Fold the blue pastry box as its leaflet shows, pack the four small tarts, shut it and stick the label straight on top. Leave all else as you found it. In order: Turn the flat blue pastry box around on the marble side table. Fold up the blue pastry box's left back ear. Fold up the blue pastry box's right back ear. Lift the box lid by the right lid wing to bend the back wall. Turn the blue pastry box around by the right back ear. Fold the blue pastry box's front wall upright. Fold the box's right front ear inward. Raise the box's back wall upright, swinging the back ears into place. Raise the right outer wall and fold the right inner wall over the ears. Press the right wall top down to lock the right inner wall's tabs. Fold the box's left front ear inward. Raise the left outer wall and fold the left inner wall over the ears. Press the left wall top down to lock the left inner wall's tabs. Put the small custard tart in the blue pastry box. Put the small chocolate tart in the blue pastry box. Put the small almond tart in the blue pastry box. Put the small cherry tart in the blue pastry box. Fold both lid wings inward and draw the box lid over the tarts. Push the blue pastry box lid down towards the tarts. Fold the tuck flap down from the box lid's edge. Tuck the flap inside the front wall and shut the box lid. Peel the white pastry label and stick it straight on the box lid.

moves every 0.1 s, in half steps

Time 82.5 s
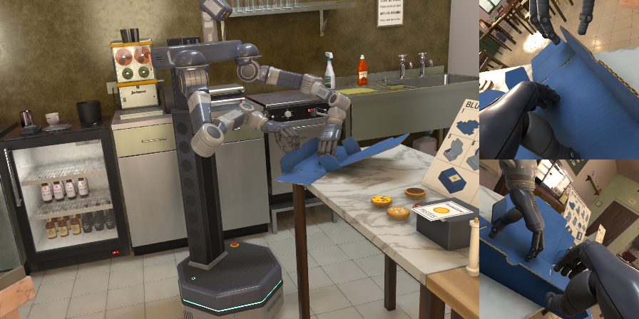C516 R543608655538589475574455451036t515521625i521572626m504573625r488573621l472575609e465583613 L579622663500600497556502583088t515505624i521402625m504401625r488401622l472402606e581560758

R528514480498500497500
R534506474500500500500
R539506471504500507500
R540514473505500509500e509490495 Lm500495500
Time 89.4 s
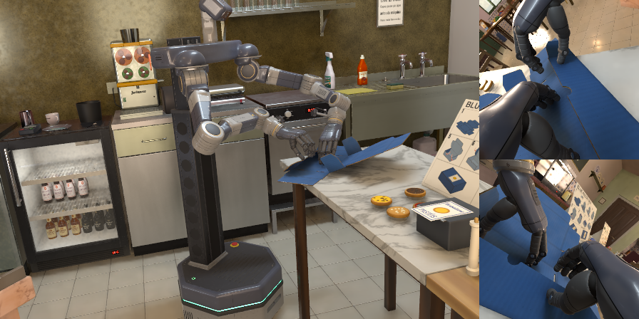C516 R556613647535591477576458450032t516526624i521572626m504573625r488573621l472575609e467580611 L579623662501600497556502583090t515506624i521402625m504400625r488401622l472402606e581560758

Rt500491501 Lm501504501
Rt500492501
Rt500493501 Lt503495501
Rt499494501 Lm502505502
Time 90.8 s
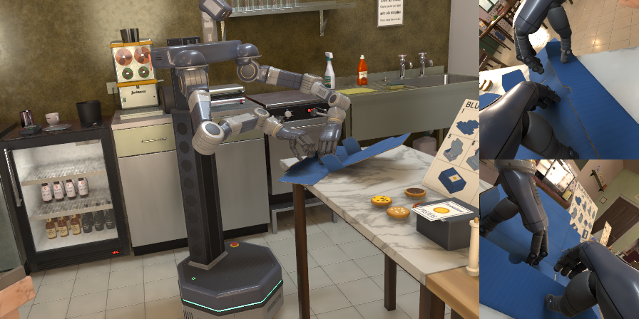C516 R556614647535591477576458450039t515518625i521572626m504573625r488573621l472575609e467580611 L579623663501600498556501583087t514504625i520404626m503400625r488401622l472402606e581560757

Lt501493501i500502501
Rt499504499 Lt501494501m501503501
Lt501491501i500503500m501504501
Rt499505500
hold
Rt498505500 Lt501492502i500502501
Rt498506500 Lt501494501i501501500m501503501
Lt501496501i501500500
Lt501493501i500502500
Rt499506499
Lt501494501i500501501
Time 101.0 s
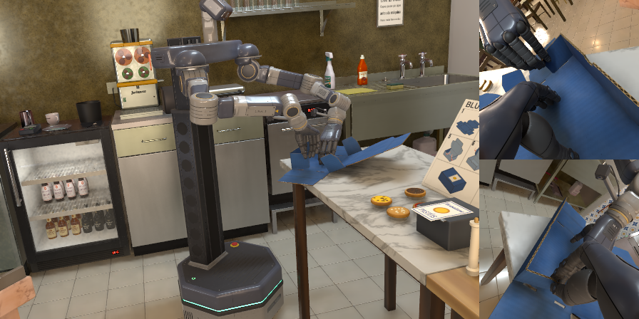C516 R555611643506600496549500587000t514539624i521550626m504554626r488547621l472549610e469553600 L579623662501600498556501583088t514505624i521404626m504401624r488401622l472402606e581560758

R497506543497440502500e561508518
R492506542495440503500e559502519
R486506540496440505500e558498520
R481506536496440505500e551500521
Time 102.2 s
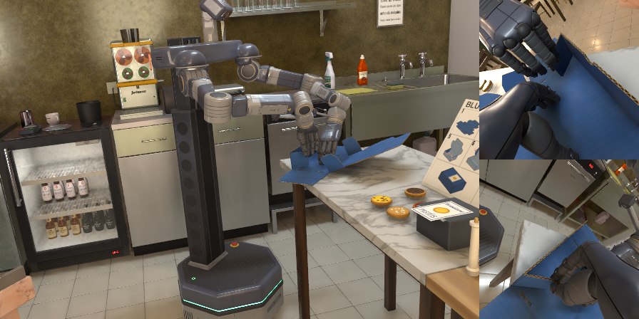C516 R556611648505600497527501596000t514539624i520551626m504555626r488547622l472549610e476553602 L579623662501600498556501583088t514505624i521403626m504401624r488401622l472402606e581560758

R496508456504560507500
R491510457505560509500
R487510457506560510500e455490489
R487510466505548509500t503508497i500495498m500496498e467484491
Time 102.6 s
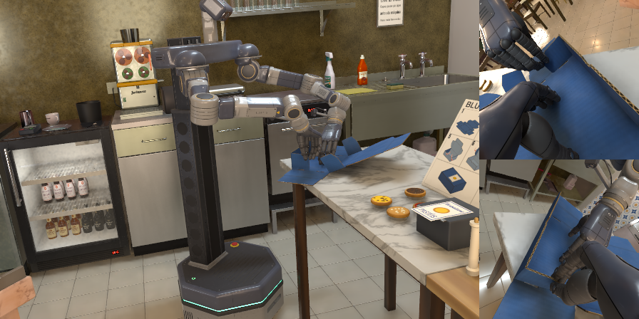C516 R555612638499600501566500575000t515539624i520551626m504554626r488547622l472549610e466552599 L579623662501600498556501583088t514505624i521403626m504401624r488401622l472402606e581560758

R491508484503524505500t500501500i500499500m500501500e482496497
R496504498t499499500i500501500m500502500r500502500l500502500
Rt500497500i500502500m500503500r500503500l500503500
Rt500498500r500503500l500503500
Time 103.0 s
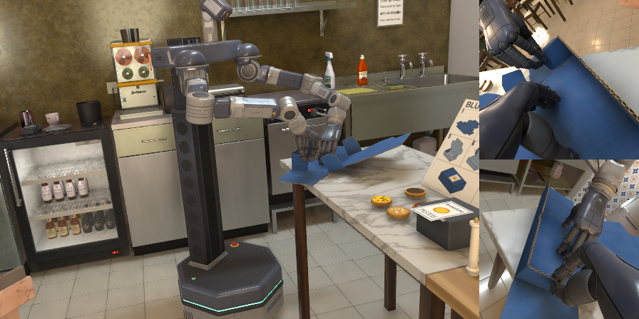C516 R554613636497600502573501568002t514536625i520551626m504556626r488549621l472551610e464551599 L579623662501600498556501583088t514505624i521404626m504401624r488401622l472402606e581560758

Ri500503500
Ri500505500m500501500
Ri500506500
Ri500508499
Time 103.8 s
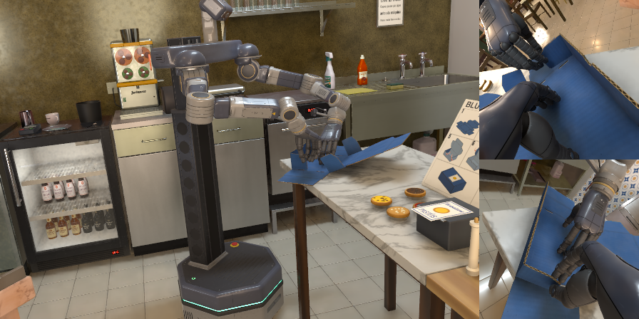C516 R554613637497600502573501568009t514534625i520557625m504559626r488552621l472554610e464552599 L579623662501600498556501583088t514505624i521404626m504401624r488401622l472402606e581560758

Rt501498500m500502500r500509500
Ri501503500r500508500l500506500
Rl500504500
R500500500t500498500i500503500m500502500r500504500l500505500
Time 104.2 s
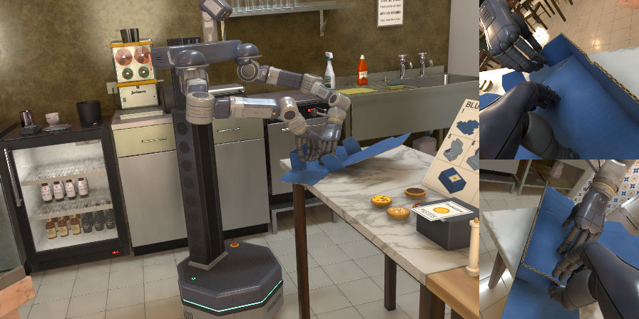C516 R554613636497600502573501568014t515532625i521561625m504561626r488561621l472562610e464552599 L579623662501600498556501583088t514505624i521404626m504401624r488401622l472402606e581560758

hold
Ri500502500
hold
R500494500499502498500t500497500i500503500m500503500r500503500l500503500
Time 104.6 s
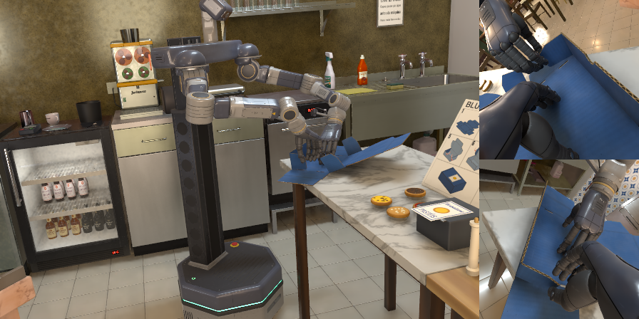C516 R554613636497600502573501568018t515530624i521563625m504563626r488564621l472566610e464552599 L579623662501600498556501583088t514505624i521404626m504401624r488401622l472402606e581560758

R498482501
R495460503495500496500t500494500i500506500m500506500r500506500l500506500
R492432507493500492500e484464493
R492432507495500491500e483464494
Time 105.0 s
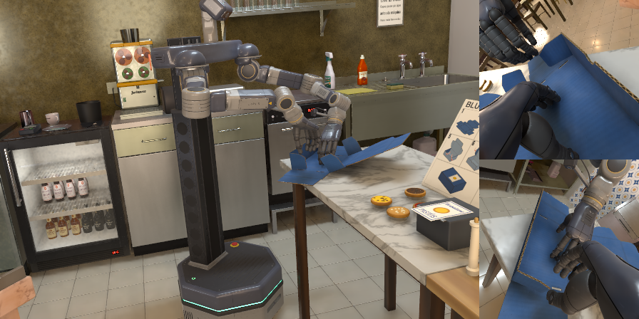C516 R553602637502600498574500568030t515525625i521569625m504569626r488570621l472572610e461547598 L579623662501600498556501583088t514505624i521404626m504401624r488401622l472402606e581560758

R495464503e492482498
Re502492499
hold
hold
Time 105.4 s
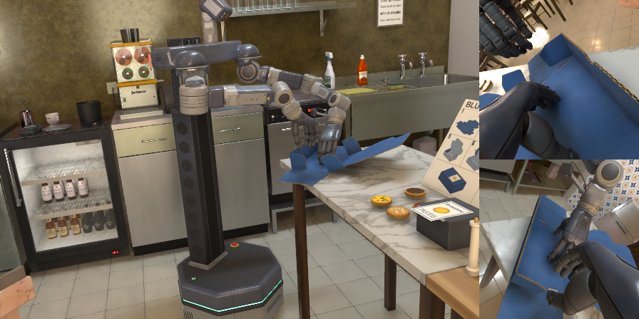C516 R552600637503600498574499568031t515524624i521570625m504569626r488571621l472572610e460544597 L579623662501600498556501583088t514505624i521404626m504401624r488401622l472402606e581560758

hold
R512504461514482492500
R523512420527466482500
R531528413532468479500
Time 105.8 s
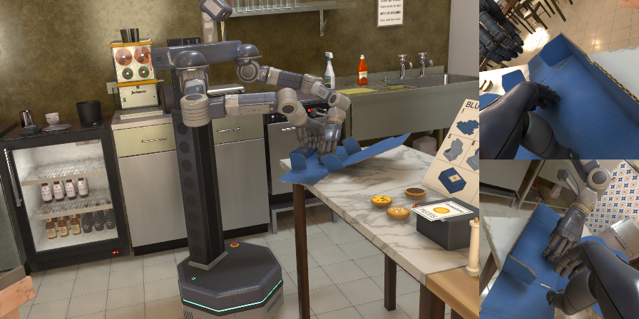C516 R556601626510599513562484577031t515524624i521570625m504570626r488571621l472572610e460553598 L578623662501600498556501583088t514505624i521403626m504401624r488401622l472402606e581560758

R536542429530476480500
R536548445524484482500e561542525
R533548456521490484500
R531544466518494487500
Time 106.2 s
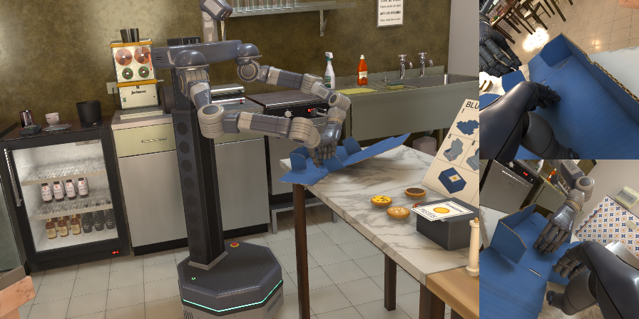C516 R564611616520592534549461578031t515524624i521570625m504570626r488571621l472572610e472564604 L578623662501600498556501583088t514506624i521403626m504401624r488401622l472402606e581560758

R531526501509496492500
R531502538
R530494549
R531500547500502500500
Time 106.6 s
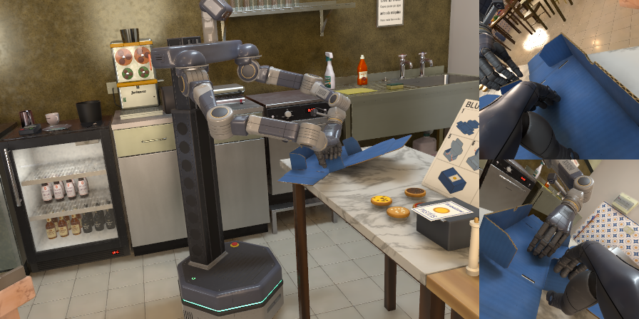C516 R571612623522591536547458578031t515524624i521570625m504569626r488571621l472572610e479567608 L578623662501600498556501583088t514505624i521403626m504401624r488401622l472402606e581560758

R533512538e528502512
R533518530
R512506509
R487490489
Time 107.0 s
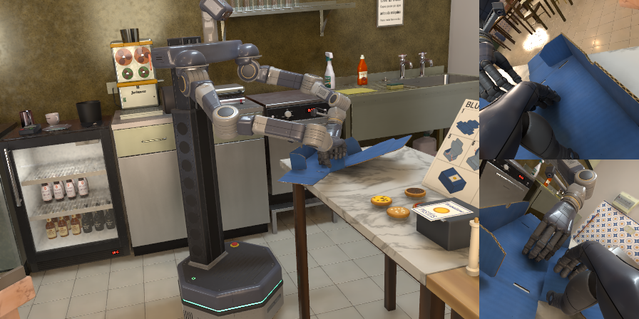C516 R575614627522591536547458577031t515524624i521570625m504569626r488570621l472572610e484567610 L578623662501600498556501583088t514505624i521403626m504401624r488401622l472402606e581560758

R473486476
R472488472
R473492469
R476494470498500501500t500498500i500501500m500502500r500501500l500502500
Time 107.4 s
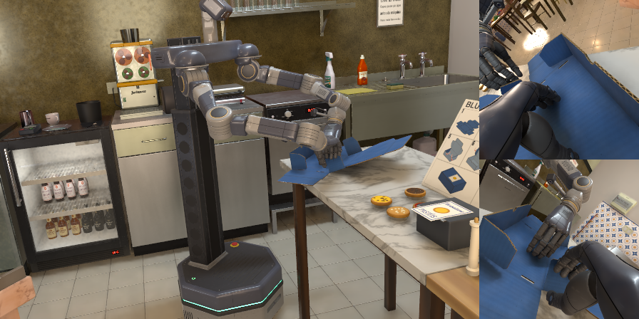C516 R569612621522591536547458577031t515524624i521570625m504570626r488570621l472572610e479567608 L578623662501600498556501583088t514505624i521403626m504401624r488401622l472402606e581560758

R474488478494502506500
R474478492487504510500t500498500i500502500m500502500r500502500l500502500e468476479
R470462512475506517500t500496500i500504500m500504500r500505500l500504500e455456470
R468448532466510522500i500504500r500504500e453438467
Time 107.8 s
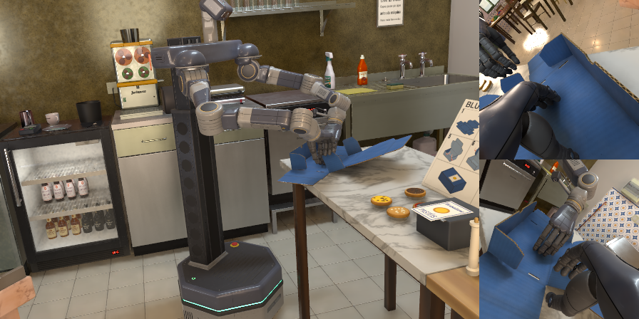C516 R563606620514597522554474580038t515521624i521573625m504573626r488574621l472576610e471562603 L578623662501600498556501583088t514505624i521403626m504401624r488401622l472402606e581560758

R477462529475508517500e474450478
R492486514
hold
hold
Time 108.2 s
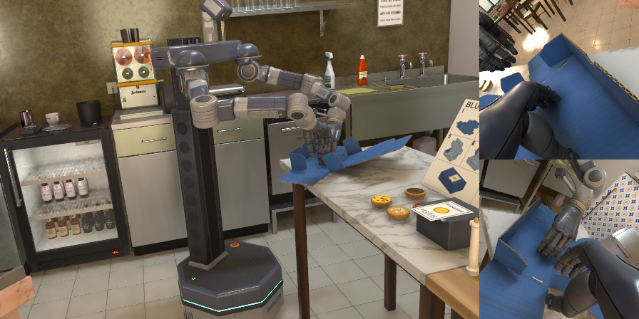C516 R561602623510599514557483580041t515519624i521575625m504575626r488576621l472577610e468555600 L578623662501600498556501583088t514505624i521403626m504401624r488401622l472402606e581560758

hold
hold
R478494538487506510500t500495500i500505500m500505500r500505500l500505500
R457492573476512518500t500496500i500503500m500503500r500503500l500503500e470448485
R452510581480514514500t501495500i500505500m500505500r500505500l500505499e472458488
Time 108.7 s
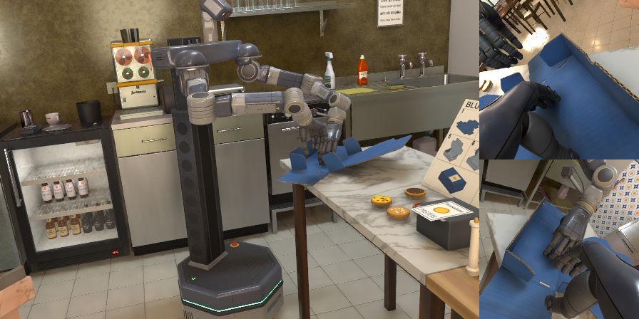C516 R556601630503600505561494579047t514516624i521578625m504578626r488579621l472581610e464550598 L578623662501600498556501583088t514506624i521403626m504401624r488401622l472402606e581560758

R460536567491514508500e476488495
R477564536498508504500t500498500i500502500e489518501
R493580511t500499500
R499574503
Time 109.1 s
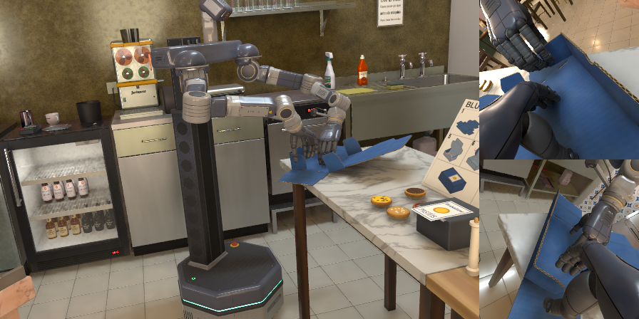C516 R550614639500600500566500575053t515513624i521581625m504581626r488581621l472584609e461552598 L578623662501600498556501583088t514505624i521403626m504401624r488401622l472402606e581560758

R501556502
R500536500
R500522500
R500514500
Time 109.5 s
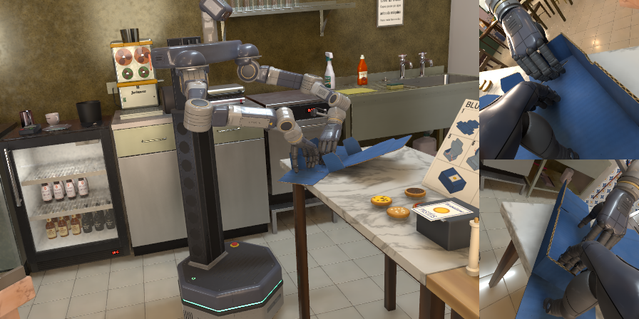C516 R550622639500600500566500575053t515513624i521581625m504580625r488581621l472584609e461558600 L578623662501600498556501583088t514505624i521403626m504401624r488401622l472402606e581560758

R499520498 L497516506
L497492506
L499460507t502495501i500504500m501503501r500508500l500505502e507474505
Rm499502500 L515432510501504497500t501483502i500511501m500506501e510460510
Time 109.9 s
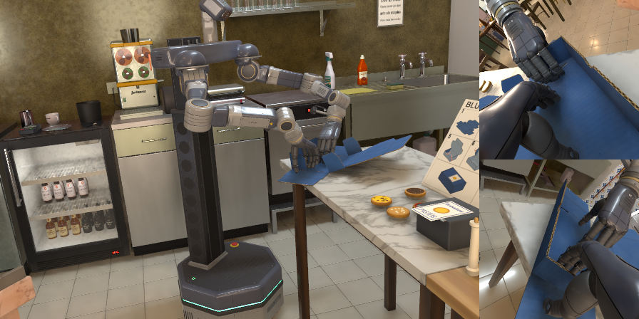C516 R550622639500600500566500575053t516512624i521580625m505580625r488581621l472584609e462558600 L578619664501600499556500583085t515503625i521403626m504402625r488403622l472404606e582558758

R496520498 L528424521497510495500t501475501i499514501m500507500e510460517
L538428527497512495500t500498499i500503499m500506500r500504500l500504501e508462518
Rm499502501 L544434525496514493500t500500498i500506499m500512500r500511500l500511501
Rt499502501i500501501 L558452525496516493500t500498499i500507499m500512500r500511500l499510500
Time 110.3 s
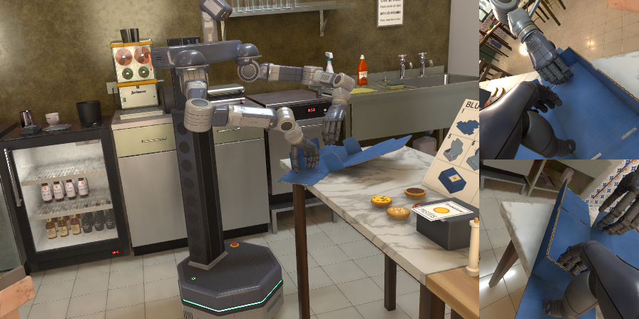C516 R550622639500600500566500575054t516512624i521580625m504581625r488581621l472584609e462558600 L586603669505600496563499577062t515490625i521414626m504412626r488413622l473415610e583550762

Rm500502501 L571468524496516493500t500492500i500511500m500512500r500512500l499507499
Rt499502500 L576474524495516491500t500490500i500512500m500512500r500512500l500508499
L572476521497516490500t500491500i500505500m500505500r500505500l500504500e502478487
Ri499502500 L545484514499510494500t500497500i500505500m500506500r500505500l500504500
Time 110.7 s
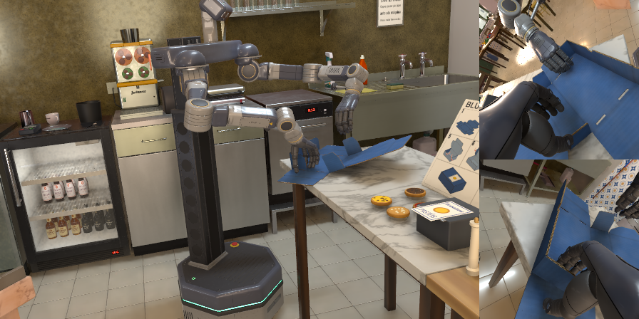C516 R550622639500600501566499575053t516512624i521580626m504581625r488581621l472584609e462558600 L603596674511599492572498569037t515480625i521428626m504427626r488427622l473426609e584546761

Rt498502500 Lt500499500i500502500m500501500
Lt500492498i500507499m500504499
Lt500498500i500501500m500501500
Lm500501500
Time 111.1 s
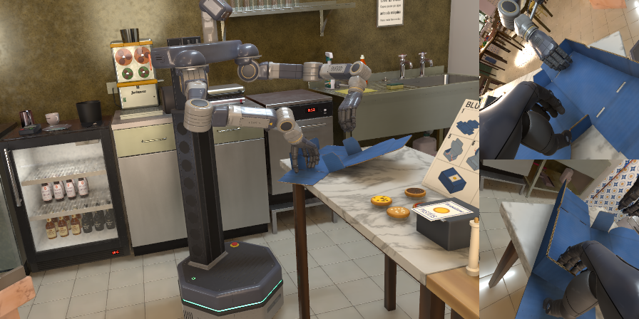C516 R550622639500600501566499575054t515512624i521580625m504581625r488581621l472584609e461558600 L604596674512599492573497568030t515476625i521431625m504430625r488430622l472427609e584546760

hold
Rt498503500m501501501 L502502499
hold
Ri499502500
L500502500
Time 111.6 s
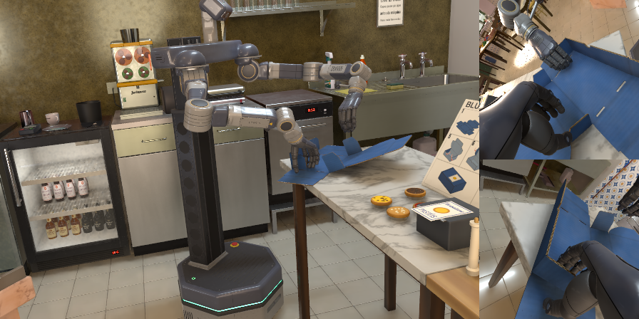C516 R550622639500600500566499575054t516512624i521581625m504581625r488581621l472584609e461558600 L604596674512599492573497568032t515477625i521430626m504430625r488430622l472427609e584546760

hold
Rt497503500
L502518496t500496499i500502500m500501500r500504500l500504500
L506552494t501486497i500507499m500504499
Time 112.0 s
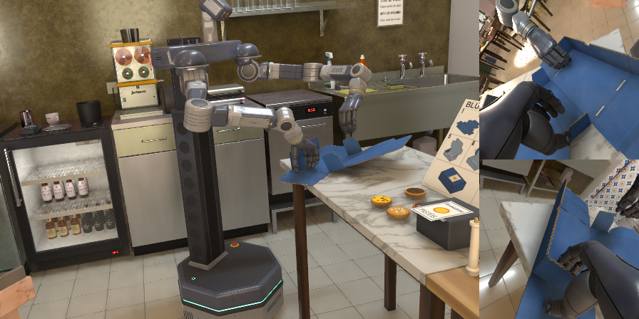C516 R550622639500600500566499575054t516512624i521581625m504581625r488581621l472584609e461558600 L605599674512599492573497568028t515474624i521432626m504430625r488432622l472429609e584547760

L506562494t500494500i500506500m500505500r500505500l500505500
L505548497i500503500m500505500
Rt497504500 L503526498t499501501i500503500m500504500r500504500l500504500
L502512499t500498499m500501499
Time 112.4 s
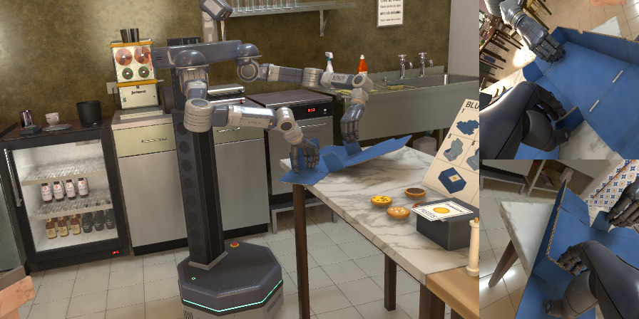C516 R550622639500600500566500575054t516512624i521581625m504581625r488581621l472584609e461558600 L606608673511599492573497568017t515469624i521437625m504436625r488437622l472434609e583552758

Rt496504500 Lt501487496i500508498m500503499r500504500l500504500
L500504500t500499500i500501500m500500501
Lt501492498i500504499m500502500r500504500l500504500
Ri500501500 L500504500t499504502i500500501m500502500
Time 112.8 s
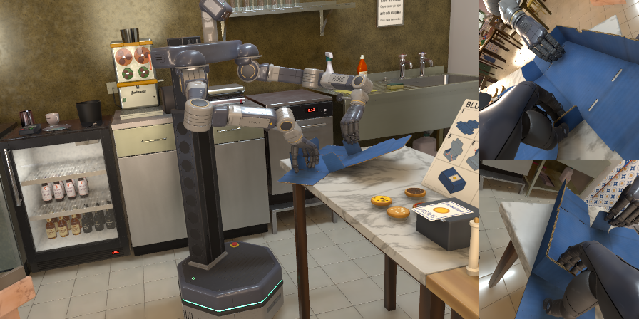C516 R550622639500600500567500575054t515512624i521581625m504581625r488581621l472584609e461558600 L606609673512599492573497568007t516462622i521442624m504438625r488441622l472438609e583553757

Lt500501502i500502501m500505500r500503500l500504500
L499504498t499501502i500502501
L497504499498500497500t500497500i500505500m500504500r500506500l500506500e501496506
L493502504496500493500t500495500i500506500m500505500l501506500
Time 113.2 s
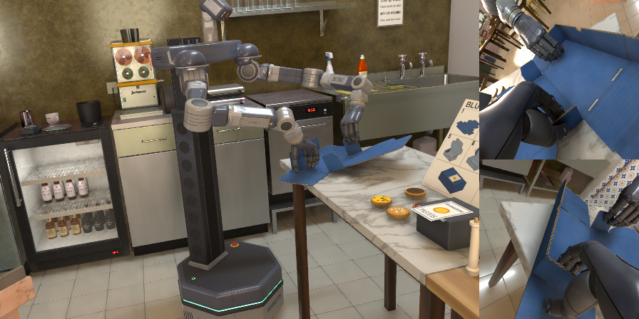C516 R550622639500600500567500575054t516512624i521581625m504581625r488581621l472584609e461558600 L606610673514599491573496568004t515463625i521445626m504443625r488446622l472444610e583553758

Ri499500500 L485500511490498487500i500506500m500505500r500505499
Rt496505500 L470502517484496479500t500500499i500500499m500505500
Ri500500501 L462506522481494474500t501491497i500506498m500501499r500504500l500504500
Rt495505500i500500501m501500501 L460512523481494471500t503475491i499513495m500503498e481516584
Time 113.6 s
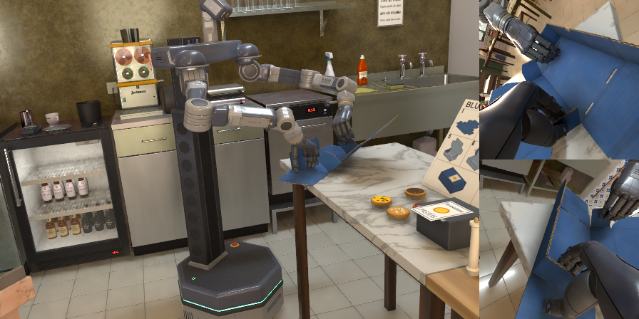C516 R550622639500600500567500575054t515512625i521581626m504581625r488581621l472584609e461558600 L600610677531593480570492571000t515462624i521446626m504448625r488450622l472449610e581555773

L461518520480496470500t505464483i498520491m500506496r500503500e478514575
Ri501500500 L463526519479496471500t506462479i498525488m501508496e474520568
Rm500500501 L464534518481496471500i497526487m501508496r501506497e472524560
L466540517484496472500t505464480
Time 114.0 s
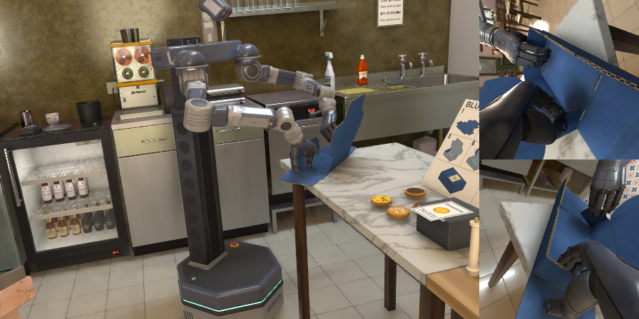C516 R550622639500600500567499574054t515512625i521581626m504581626r488581621l472584609e461558600 L593614680552579467565488575000t515459624i521446626m505448624r487452621l473450609e576559788

L475536512488496479500
L486524508496498493500r501504498
hold
Ri500500499
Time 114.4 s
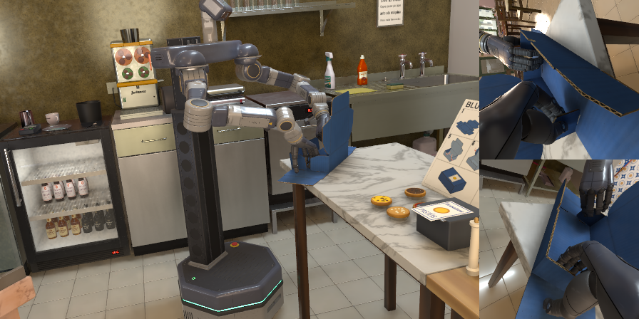C516 R550622639500600500567500574054t515512625i521581626m504581625r488581621l472584609e462558600 L591615681559572464563487577000t515459624i521446626m505449623r488453620l473450609e572563793

hold
R497506499e502494499 Lr501502499
R497476499
R499442498t501503500i500498501m500498500r500497500l501496500
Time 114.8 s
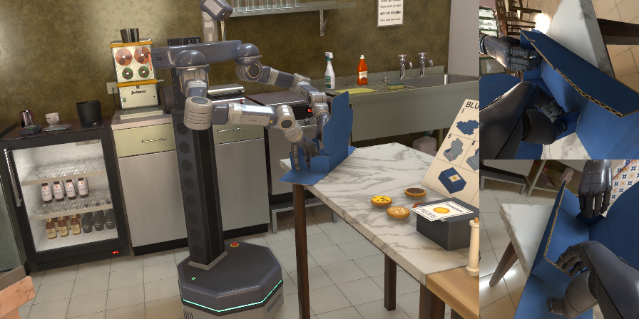C516 R550619639500600500566500575049t511517624i521581625m504581626r488581621l472584609e462556599 L591616681559572464563487577000t515459624i521446626m505449623r488452620l473450609e572562793

R498414501t504507499i500494500m500496498e497456490
R491418489502504496500t504510498i500492499m500495498r500495500l500495500e481460490
R479436464507510489500t502500500i500499500m500499500e447492496
R466460436517514481500t501502500i500499500m500498500e412524504
